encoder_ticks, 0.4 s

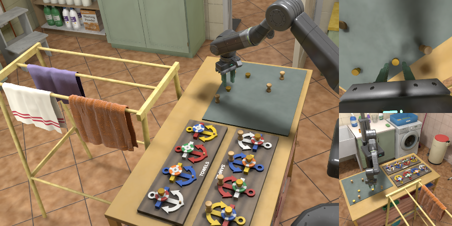R joints 18 63 56 0 61 -164, 662 -261 64, 0 0 -100, 56 83 0, 37. Torso joints 537. Base. Camera 199 1127 1109, 39 -67 -64, -90 -41 -12
2249,2764,2688,2048,2737,186,37,537,0,0,2048

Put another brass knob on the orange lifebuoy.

2250,2792,2686,2048,2712,186,37,537,0,0,2048
